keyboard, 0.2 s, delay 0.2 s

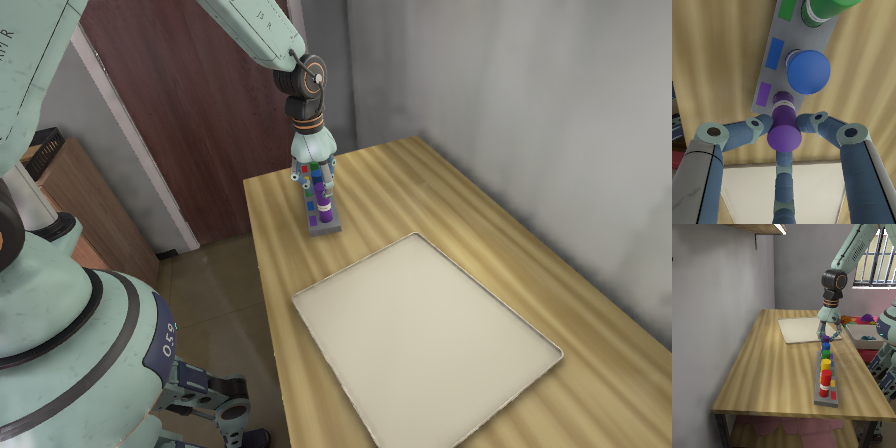R -83 439 631, 1 100 1, 100 -1 -5, 27, tips 0 -21 146, 19 11 146, -19 11 146. Base. Camera 551, -7 66 75, 99 11 0

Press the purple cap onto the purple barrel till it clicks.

> z6 thumb 0 -7 1 index 7 5 2 middle -8 5 2
